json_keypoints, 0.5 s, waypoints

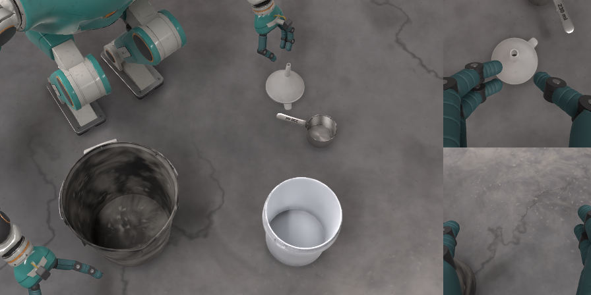R 600 -402 333, 74 21 -64, 28 -96 1, 126, tips 0 -75 146, 12 74 147, -12 74 147. L 292 419 165, 44 9 -90, 18 -98 -1, 34, tips 0 27 144, 12 -24 146, -12 -24 146. Camera 1061 -366 1829, -34 26 -90, 60 80 1
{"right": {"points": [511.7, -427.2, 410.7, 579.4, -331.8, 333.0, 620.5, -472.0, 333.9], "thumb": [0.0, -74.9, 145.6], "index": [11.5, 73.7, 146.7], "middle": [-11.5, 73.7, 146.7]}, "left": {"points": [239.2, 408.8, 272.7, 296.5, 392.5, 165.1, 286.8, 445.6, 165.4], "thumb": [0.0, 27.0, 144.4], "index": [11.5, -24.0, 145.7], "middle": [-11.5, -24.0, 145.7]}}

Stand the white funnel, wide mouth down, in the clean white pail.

{"right": {"points": [511.7, -427.1, 410.7, 579.3, -331.6, 333.0, 620.5, -471.8, 333.9], "index": [11.5, 73.6, 146.8], "middle": [-11.5, 73.6, 146.8]}, "left": {"points": [253.4, 412.8, 243.5, 310.7, 396.5, 135.9, 301.0, 449.5, 136.2], "thumb": [0.0, 25.9, 145.8], "index": [11.5, -24.0, 146.7], "middle": [-11.5, -24.0, 146.7]}}
